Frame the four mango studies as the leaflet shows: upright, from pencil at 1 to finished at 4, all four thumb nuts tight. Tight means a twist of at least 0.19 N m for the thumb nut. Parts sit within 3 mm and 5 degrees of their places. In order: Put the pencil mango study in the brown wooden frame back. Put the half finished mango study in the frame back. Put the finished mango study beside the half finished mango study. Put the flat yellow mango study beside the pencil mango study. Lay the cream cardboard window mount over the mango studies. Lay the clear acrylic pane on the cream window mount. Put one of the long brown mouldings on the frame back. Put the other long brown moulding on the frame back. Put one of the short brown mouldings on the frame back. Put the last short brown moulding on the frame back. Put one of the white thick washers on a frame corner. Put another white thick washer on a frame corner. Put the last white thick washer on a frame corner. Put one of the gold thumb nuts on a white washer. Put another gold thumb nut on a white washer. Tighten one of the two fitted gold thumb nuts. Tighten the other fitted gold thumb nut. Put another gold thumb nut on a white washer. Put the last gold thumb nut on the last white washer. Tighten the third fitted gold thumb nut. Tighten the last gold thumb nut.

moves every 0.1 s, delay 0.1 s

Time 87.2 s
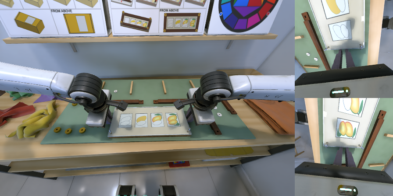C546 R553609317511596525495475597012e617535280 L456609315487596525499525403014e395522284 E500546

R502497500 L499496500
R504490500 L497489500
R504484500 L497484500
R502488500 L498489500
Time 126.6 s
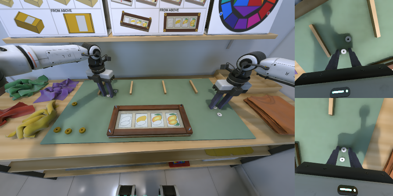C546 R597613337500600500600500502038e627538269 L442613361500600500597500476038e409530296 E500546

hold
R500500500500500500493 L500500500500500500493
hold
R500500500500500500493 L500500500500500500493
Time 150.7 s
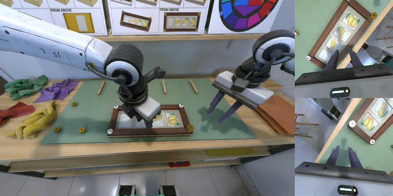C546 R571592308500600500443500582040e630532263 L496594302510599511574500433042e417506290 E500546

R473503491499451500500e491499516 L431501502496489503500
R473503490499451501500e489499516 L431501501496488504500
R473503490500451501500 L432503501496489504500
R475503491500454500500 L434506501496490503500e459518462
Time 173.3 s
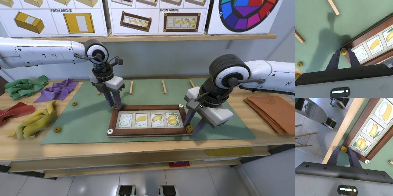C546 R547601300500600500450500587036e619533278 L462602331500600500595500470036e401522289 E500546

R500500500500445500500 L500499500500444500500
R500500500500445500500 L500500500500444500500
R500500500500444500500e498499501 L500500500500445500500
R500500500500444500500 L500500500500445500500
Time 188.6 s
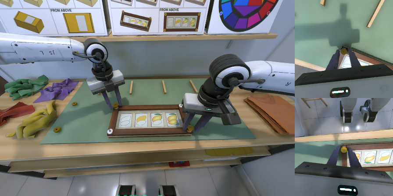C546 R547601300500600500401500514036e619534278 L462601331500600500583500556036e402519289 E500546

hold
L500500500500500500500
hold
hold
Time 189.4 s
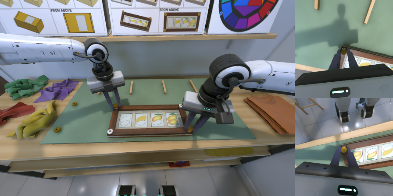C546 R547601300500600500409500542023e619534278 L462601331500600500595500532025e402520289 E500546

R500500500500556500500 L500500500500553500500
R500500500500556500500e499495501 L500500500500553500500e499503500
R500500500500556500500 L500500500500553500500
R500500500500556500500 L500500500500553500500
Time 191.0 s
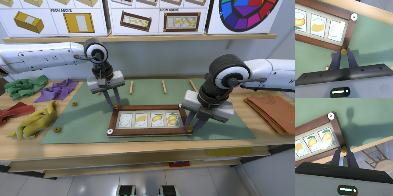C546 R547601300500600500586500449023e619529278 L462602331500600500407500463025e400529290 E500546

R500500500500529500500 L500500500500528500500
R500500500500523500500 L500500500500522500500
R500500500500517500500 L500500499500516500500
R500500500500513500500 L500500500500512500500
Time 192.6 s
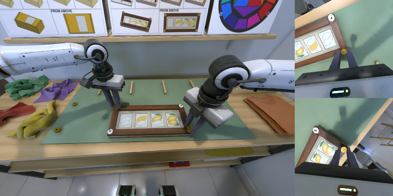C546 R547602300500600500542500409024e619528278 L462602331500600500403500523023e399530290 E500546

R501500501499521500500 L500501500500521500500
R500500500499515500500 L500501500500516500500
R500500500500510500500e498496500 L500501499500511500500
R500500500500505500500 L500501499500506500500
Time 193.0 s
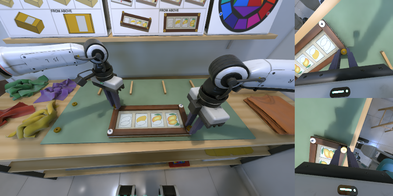C546 R547602300500600499515500401025e619528278 L462602331500600500412500548024e399531290 E500546

R500500500500502500500
hold
hold
R500500500500500500515 L500501500500502500516
hold
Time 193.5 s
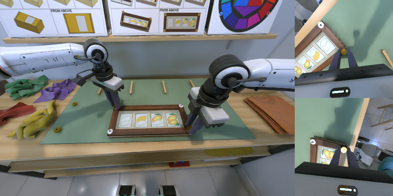C546 R547602300500600500512500401025e619527277 L462602331500600500413500550024e399531290 E500546

hold
L500500500
hold
hold
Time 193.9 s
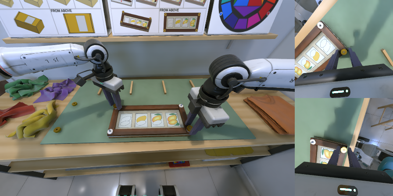C546 R547602300500600500512500401040e619527277 L462602331500600500414500551040e399531290 E500546

R500498501 L500498500
R502493501500498500500 L500495500
R510488504500488500500 L500490500
R524485510500472500500 L500485500e503490500
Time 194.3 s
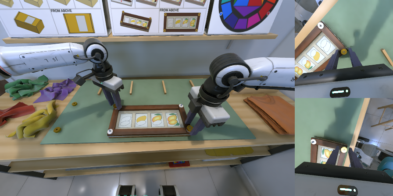C546 R548600300500600500513500401040e619527277 L462601331500600500414500552040e399531290 E500546

R534486515500460500500 L495484501499494501503
R539489517500455500500 L486487502498486501500
R541491517500452500500 L475491504498477501500
R541491517501451500500e513503479 L465496505496467501500
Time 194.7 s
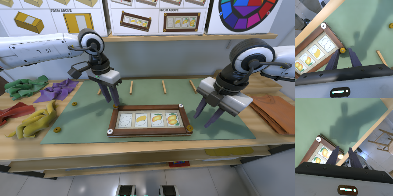C546 R561595306500600499561500421040e626529269 L460595331500600499410500543042e398527289 E500546

R541492517501451499500 L457499506495459501500
R540492518501452499500 L454503508495455500500
R537493516500455499500 L453506508495454499500
R532494513500462500500 L452509508495453498500e482504484
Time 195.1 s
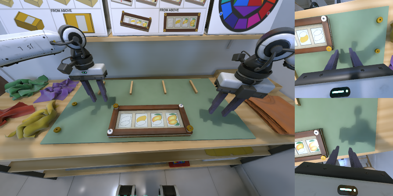C546 R578591314500600500598500481040e631531260 L442594334502600493401501486043e391528283 E500546

R525494511500470500500 L452510508495452498500
R517496507500479499500 L452510509496451497500
R509498504500488499500 L453510510497452496500
R504499502501495500500 L455510510498456496500
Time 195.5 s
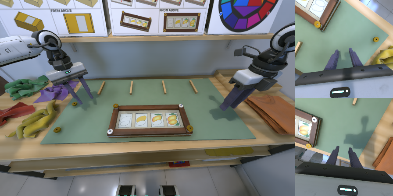C546 R590588318500600499596500527040e632532258 L422598338513599490435500424043e383531276 E500546

L460508509498460497500
L468506508499467497500
L475505507500475498500
L483504505500484499500
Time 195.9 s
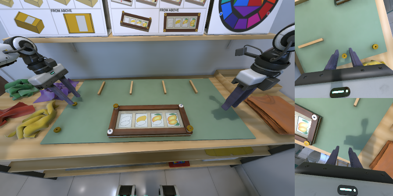C546 R591588319500600500595500531040e633532257 L404602342523597497490500400043e378534269 E500546

L490502503500491499500
L496501501501496500500
L499500500
hold
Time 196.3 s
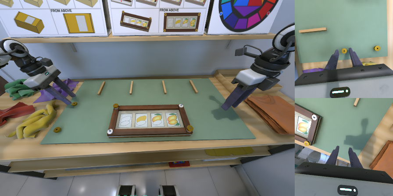C546 R591588319500600500595500531040e633532257 L399603343524597502508500400043e376535267 E500546

L500500500500500500500
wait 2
L500501500
L500507500
L500513500500501500500
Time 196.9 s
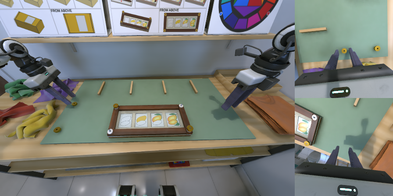C546 R591588319500600500595500531040e633532257 L399603343524597502508500400043e376535267 E500546

L500516500e501501502
L500516500500501500500
L500513500
L500510500
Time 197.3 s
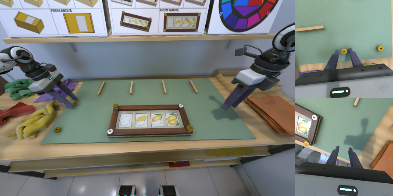C546 R591588319500600500595500531040e633532257 L399609343524597502506500400043e376536267 E500546

hold
hold
L500500500500500500493
L500500500
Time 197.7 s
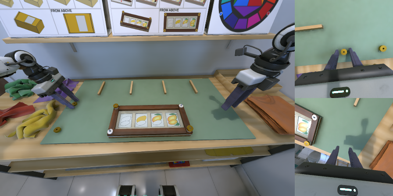C546 R591588319500600500595500531040e633532257 L399612343524597501506500400043e377537268 E500546

hold
hold
L500500500500500500493
hold
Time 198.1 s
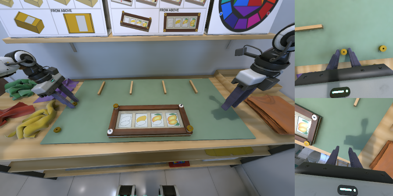C546 R591588319500600500595500531040e633532257 L399612343524597501506500400029e377537268 E500546

L500500500500500500493
hold
L500500500500500500493
hold
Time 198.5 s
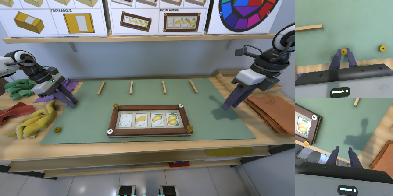C546 R591588319500600500595500531040e633532257 L399612343524597501506500400024e377537268 E500546

L500500500500500500493
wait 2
L504495500
L511490499
L527485498500499500500
L543483496500498500500
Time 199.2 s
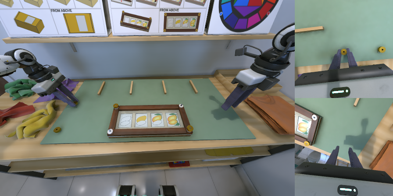C546 R591588319500600500595500531040e633532257 L401610343524597502506500400023e377537268 E500546

L556482496500497500500
L562482495500497500500
L564482495500497499500e512488515
L564483495e516486518
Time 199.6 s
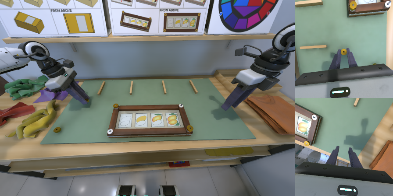C546 R591588319500600500595500531040e633532257 L424602341523597503510500401023e379534270 E500546

L563484495499498499500
L563486495500497499500
L564490495500497499500
L564494494500497500500
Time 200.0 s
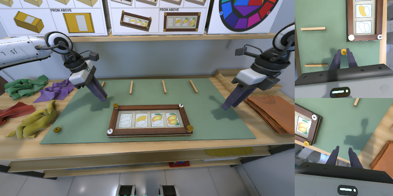C546 R591588319500600500595500531040e633532257 L451595339524597503514500401023e387528279 E500546

L564498495500497500500e534490525
L563500495500497499500e537491524
L563501495500497499500e541493523
L563502495501497499500e544494521
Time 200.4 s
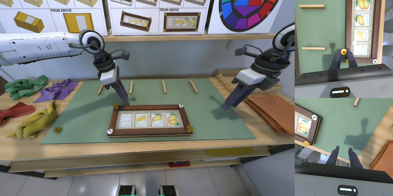C546 R591588319500600500595500531040e633532257 L479594336523597504519500402023e402524290 E500546

L564502495501497499500
L563502496
L563502496500498499500
L562501495501497499500
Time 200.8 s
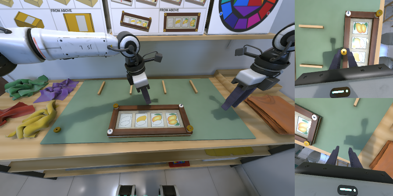C546 R591588319500600500595500531040e633532257 L507595334523597505522500403023e423522299 E500546

L558501495501497500500
L552502496501498500500
L541502497500498499500
L530500499
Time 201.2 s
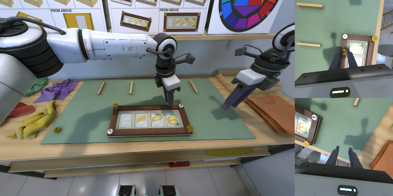C546 R591588319500600500595500531040e633532257 L532596332523597506526500403023e447523301 E500546

R499500500 L519499500501499499500
L511500500
L505500500
hold
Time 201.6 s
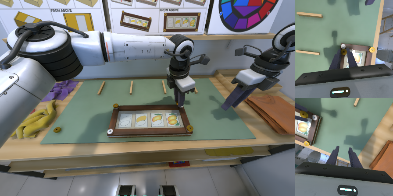C546 R591588319500600500595500531040e633532257 L542596331523597507528500404023e456525300 E500546

hold
hold
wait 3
L504500502
L508500503
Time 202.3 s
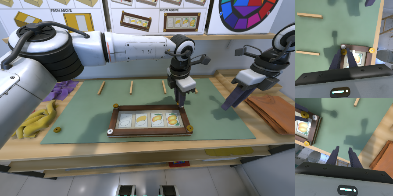C546 R591588319500600500595500531040e633532257 L542596331524597507528500404023e456525300 E500546

L511500503
L510500504
L507502502
L502505501
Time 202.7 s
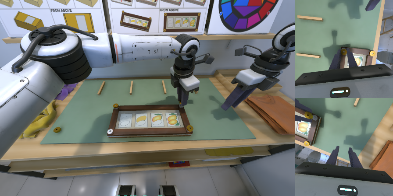C546 R591588319500600500595500531040e633532257 L546596333523597506528500404023e461526300 E500546

L500507501
L500508500
L500509500
L500509500
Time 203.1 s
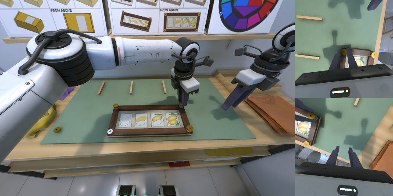C546 R591588319500600500595500531040e633532257 L547599333524597507528500404023e462527300 E500546

L500505500
hold
hold
L500501500500500500515
L500501500500500500514
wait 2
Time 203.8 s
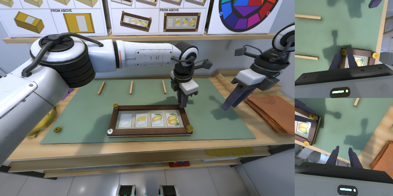C546 R591588319500600500595500531040e633532257 L547601333524597507528500404023e462528300 E500546

hold
L500501500
R498500501500495499500 L499497500
R493501502500486500500 L498492500
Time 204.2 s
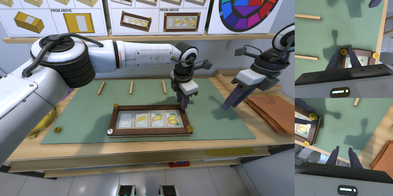C546 R591588319500600500595500532040e633532257 L547601333523597507528500404037e462529300 E500546

R487502504499474500500 L489488498500498501505
R481503506500461500500e492496515 L473487495499494502500e475482501
R476503508500452500500e490495517 L456490492499491502500
R474503508500449500500e489496518 L442495490499489502500
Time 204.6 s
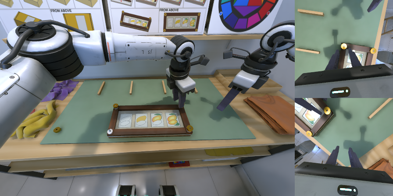C546 R584589321500600500570500571040e630531261 L539596331522597508533500406042e456524300 E500546

R474503508500449500500 L434498488498488503500
R475503508500449501500 L432499487497487503500
R475503508500449501500 L432499486497487503500
R475504508500449500500 L432500487498487504500
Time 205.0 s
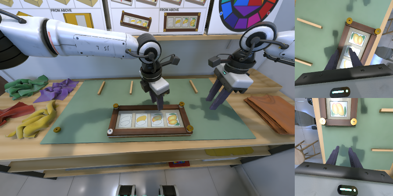C546 R573590324500600500501500600040e625530270 L511595326517598510550500413042e432517299 E500546

R475504508500449500500 L432500487497487504500e448491479
R475504508500448500500 L432499486497487503500
R475503508500448500500e484498517 L431499486497487503500
R475503508500449500500e484499516 L429501486497487504500
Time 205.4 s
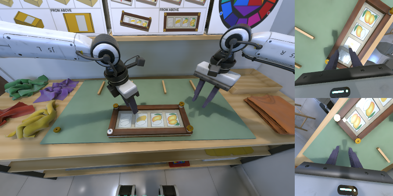C546 R562592328500600500430501572040e619531278 L482595320512599510566500425042e408514290 E500546

R475503508500451501500e484500515 L429504486496487504500
R476504507500453501500 L431506486496487503500
R480503507500458500500 L432507487497487503500
R483502505500465500500 L432509486497487503500
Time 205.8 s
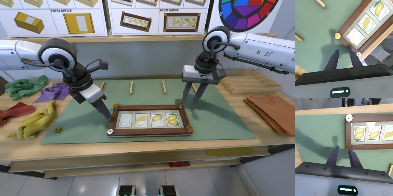C546 R551594331500600499400500507040e612531285 L452596315506600507579499439042e386517274 E500546

R487501504500475500500 L432509486497487503500
R492501503501484500500 L432509486497487503500
R496501501501491501500 L434509487496487503500
L438509488496488502500
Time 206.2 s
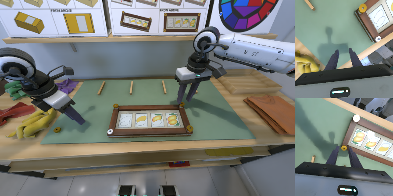C546 R547594333500600500404500474040e607532289 L423600309503600504590499455042e371528254 E500546

R501500500500500500500 L447507489497490502500
L457506491498492502500
L470504494498495502500
L482502497499497502500
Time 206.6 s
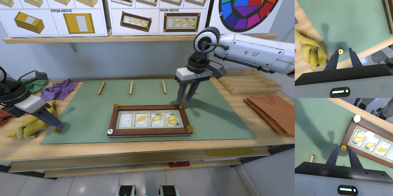C546 R546594333500600500404500472040e607533289 L402603304501600501595499468042e366537239 E500546

L491501499
hold
L498500500
hold
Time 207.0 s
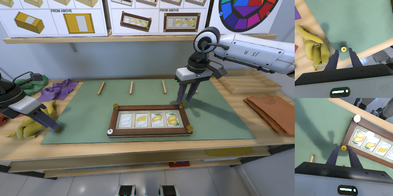C546 R547594333500600500404500473040e607533288 L399603304500600500595500470042e365538237 E500546

L500500500
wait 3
L500507500
L500514500
L501517499
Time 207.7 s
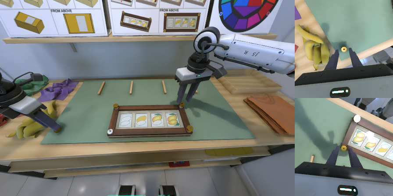C546 R547594333500600500404500473040e607533289 L399605304500600500595500470042e365538237 E500546

L501516499
L500513500
L500509500
L500505500
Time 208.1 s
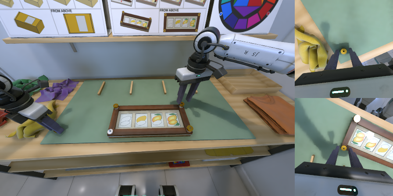C546 R547594333500600500404500473040e607533289 L399611304500600500595500470042e365539237 E500546

hold
hold
L500499500500500500493
hold
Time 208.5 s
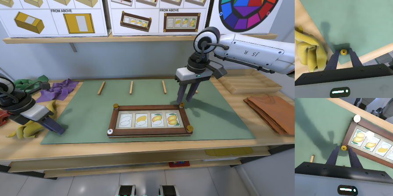C546 R547594333500600500404500473040e607533288 L399613304500600500595500470042e365539237 E500546

hold
hold
hold
L500500500500500500493
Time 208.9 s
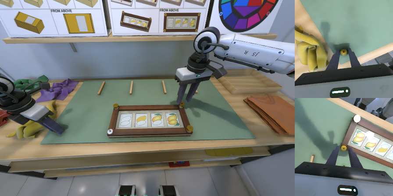C546 R547594333500600500404500473040e607533288 L399612304500600500595500470035e365539237 E500546

hold
L500500500500500500493
hold
L500500500500500500493
